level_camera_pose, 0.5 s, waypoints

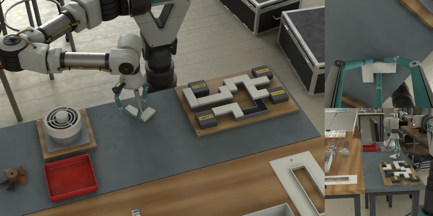R -133 1344 1352, 0 100 0, -39 0 92, 38, tips 0 -24 199, 21 11 199, -24 14 200. Camera 1372, -2 70 72, 100 3 0
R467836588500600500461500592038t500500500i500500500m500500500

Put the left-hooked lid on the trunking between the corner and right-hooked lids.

R496826588500600500441500581023t500505499i494498499m509493498
